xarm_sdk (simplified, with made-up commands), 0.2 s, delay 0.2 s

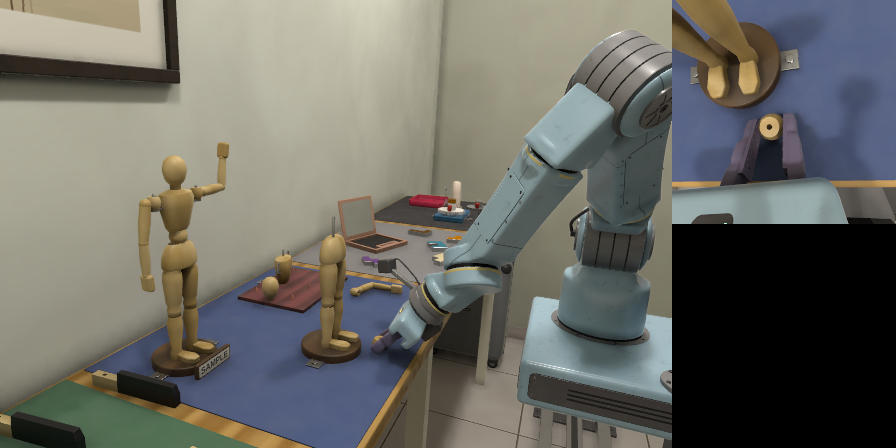R 399 272 837, 69 5 -72, 8 -100 0, 26. Base. Camera 159 1008 1223, 40 -88 -24, -91 -42 2
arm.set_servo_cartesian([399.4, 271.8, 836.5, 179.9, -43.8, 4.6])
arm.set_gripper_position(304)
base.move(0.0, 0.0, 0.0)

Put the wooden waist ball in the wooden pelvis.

arm.set_servo_cartesian([400.5, 272.0, 859.6, 179.9, -43.8, 4.6])
arm.set_gripper_position(3)
base.move(0.0, 0.2, 0.0)
